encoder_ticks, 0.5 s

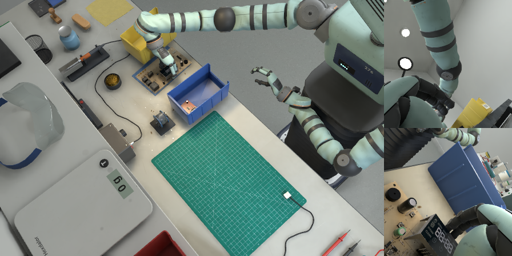R joints 61 62 -1 38 140 -145 -55, 547 -513 33, 17 1 -98, -7 100 0, 48, tips 12 9 104, 18 70 106, 4 70 105. L joints 69 6 -94 97 -59 -47 129, 291 -283 -4, 27 -88 -40, 0 41 -91, 38, tips 13 -14 105, 18 -64 105, 3 -64 105. Torso joints 172. Camera 928 229 1197, -23 -38 -90, -77 64 -8
2743,2750,2033,2480,3640,402,1424,48,12,9,104,18,70,106,4,70,105,2836,2116,978,3146,1372,1509,3513,38,13,-14,105,18,-64,105,3,-64,105,172

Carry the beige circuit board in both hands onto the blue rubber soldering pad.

2761,2774,2011,2492,3693,377,1475,48,12,9,104,18,70,106,4,70,105,2836,2116,978,3147,1373,1509,3513,37,13,-14,105,18,-64,105,3,-65,105,172
